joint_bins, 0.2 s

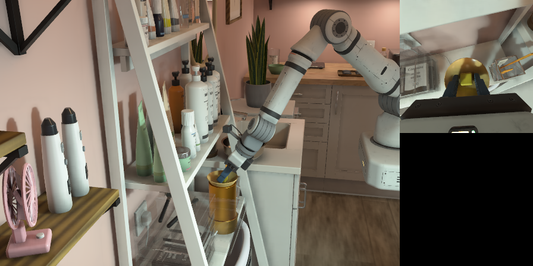R joints -34 45 104 -80 24 -64, 628 272 197, 56 -10 -82, -17 -99 0, 37. Torso joints 589. Camera 365 1545 813, 24 -91 -33, -97 -25 -2

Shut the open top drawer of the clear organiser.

128 127 129 129 128 127 98 128
